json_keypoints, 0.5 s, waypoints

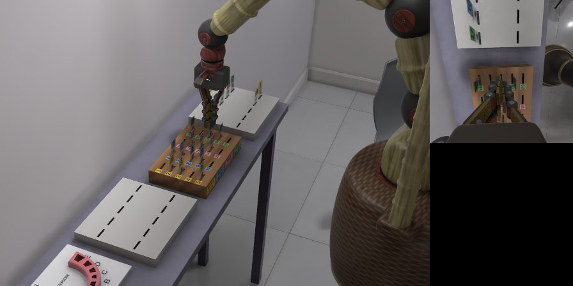R 628 73 98, 0 0 -100, -95 -30 0, 0. Base. Camera -365 1246 1083, 52 -63 -57, -76 -65 3
{"arm": {"points": [627.8, 73.6, 218.4, 637.3, 76.1, 98.4, 618.2, 70.0, 98.5]}, "base": [0.0, 0.0, 0.000]}

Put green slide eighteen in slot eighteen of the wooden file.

{"arm": {"points": [627.8, 73.5, 217.8, 643.2, 77.9, 97.8, 611.9, 67.9, 97.9]}}
